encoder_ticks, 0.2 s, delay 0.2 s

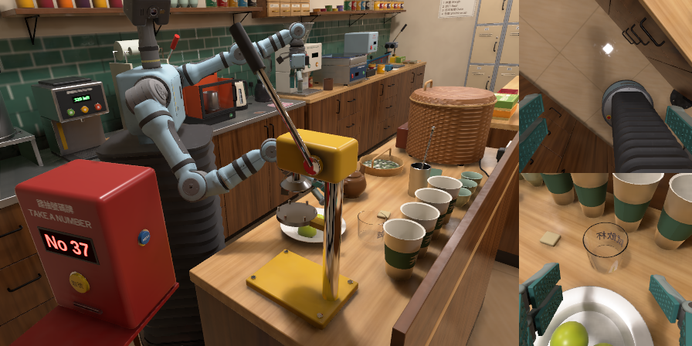R joints 23 25 96 12 -71 16, 564 -383 118, 74 -20 -64, -26 -97 0, 94. L joints 101 0 12 0 -114 0, 552 212 329, -1 0 -100, 0 -100 0, 120. Torso joints 438. Camera 328 -1228 584, 3 92 -40, 100 -5 -6
2315,2333,3140,2185,1242,2234,94,3197,2048,2189,2048,755,2048,120,438

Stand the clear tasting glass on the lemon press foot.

2319,2338,3149,2190,1229,2235,94,3207,2048,2186,2048,752,2048,120,418
